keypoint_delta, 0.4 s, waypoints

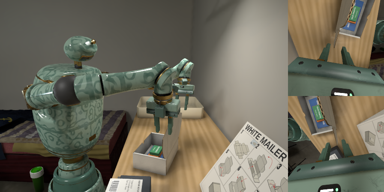R 70 277 638, 5 98 19, 92 2 -39, 36. L 191 279 931, -10 98 -16, -92 -3 39, 36. Base. Camera 502, 0 23 97, 100 1 0

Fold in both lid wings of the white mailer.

R502530506520500490476499509 L498530495523502490477500509
